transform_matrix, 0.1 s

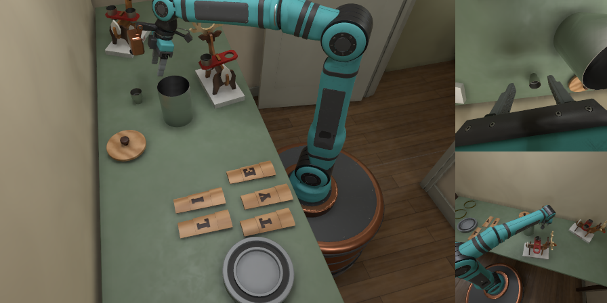R 587 -359 136, 33 4 -94, -11 99 1, 66. Camera 628 664 894, -18 -60 -78, -96 29 0
matrix: -0.939 -0.110 0.326 0.587 -0.102 0.994 0.043 -0.359 -0.329 0.007 -0.944 0.136; gripper: 0.066

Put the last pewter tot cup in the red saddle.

matrix: -0.936 -0.032 0.351 0.642 -0.030 1.000 0.010 -0.354 -0.351 -0.001 -0.936 0.105
